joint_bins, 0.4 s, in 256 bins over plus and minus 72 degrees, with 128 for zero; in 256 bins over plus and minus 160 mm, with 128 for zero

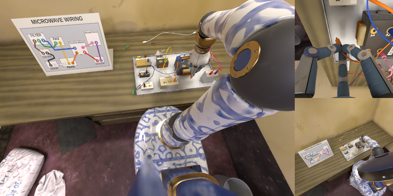R joints -11 -5 -30 126 -13 56 19, 344 -146 965, 0 -15 -99, 86 -51 8, 1, tips 0 -15 145, 5 0 148, -6 0 147. Torso joints 454. Base. Head -7 66. Camera -1 144 1455, 41 -5 -91, -12 -99 0

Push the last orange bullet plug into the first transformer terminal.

124 132 145 120 108 137 202 0 128 128 128 128 128 128 128 128 128 128 128 128 128 128 128
